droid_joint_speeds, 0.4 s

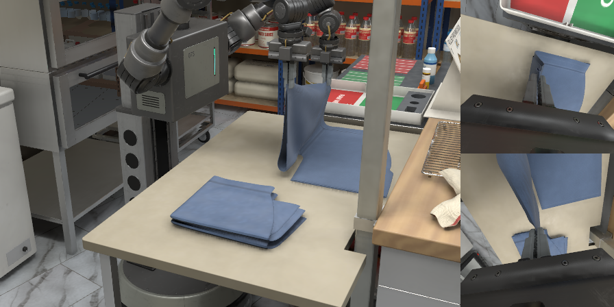R joints 142 11 -128 86 -70 52 -119, 536 -167 1111, 0 0 -100, 100 9 0, 3. L joints 133 33 -121 113 -72 30 80, 481 258 995, 0 0 -100, 100 9 0, 4. Torso joints 618. Base. Camera 1258 -1701 1628, -47 79 -40, 86 51 -1

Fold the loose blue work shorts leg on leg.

[-0.01, -0.03, -0.03, -0.06, 0.00, 0.02, -0.04, 0.95, -0.03, -0.03, -0.02, -0.10, -0.01, 0.01, -0.08, 1.00, 0.000, 0.000, 0.000, 0.000]
